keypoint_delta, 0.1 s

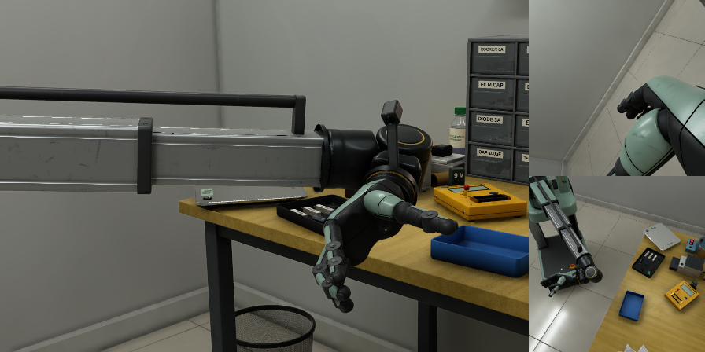R 113 225 653, 28 10 -96, -91 35 -23, 96, tips 15 -12 123, 21 106 124, 4 106 125, -13 107 122. Camera 364, -1 22 98, 100 4 0

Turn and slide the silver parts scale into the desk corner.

R500499502502501501502501499
